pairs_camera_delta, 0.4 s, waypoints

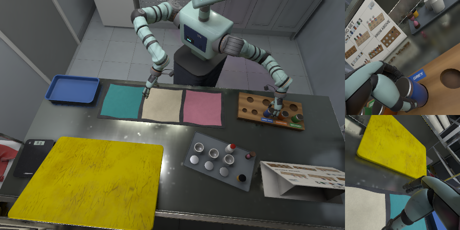R -118 -137 1024, -1 44 90, -68 65 -33, 81, tips 13 -10 103, 18 89 104, 3 90 105. L 625 -23 1119, -1 44 90, -6 -90 44, 41, tips 12 -11 105, 18 -64 105, 3 -64 105. Base. Camera 1055, 1 -44 -90

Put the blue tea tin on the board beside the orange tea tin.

R: position x=+0 y=+0 z=+0 rotation rx=-0.1 ry=+0.0 rz=+0.0 | L: position x=+0 y=+4 z=+8 rotation rx=-0.1 ry=+0.2 rz=+0.5 grip=-14 thumb thumb_x=+1 thumb_y=-22 thumb_z=-4 index index_x=-1 index_y=+15 index_z=-3 middle middle_x=+0 middle_y=+7 middle_z=-2 | base forward=+0 left=+0 turn_left=+0.0
